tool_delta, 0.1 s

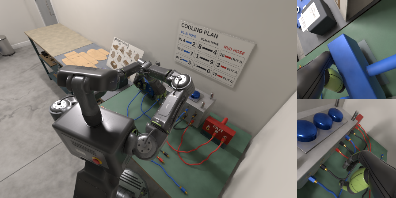R 85 724 776, -4 98 18, 81 13 -58, 30, tips 15 24 124, 24 69 125, 7 69 125, -10 40 66, -22 39 59. L -25 834 972, 39 84 -37, 72 -53 -46, 9, tips 12 -35 123, 25 -58 125, 8 -59 125, -10 -43 56, -22 -41 51. Base. Camera 922, 1 70 71, 100 -2 0

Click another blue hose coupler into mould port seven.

R486515495498502512501t500500500i500500500m500500500r500500500l500500500 L501507497500502501494t503502500i499495500m499496499r500502506l500501503 B500500500
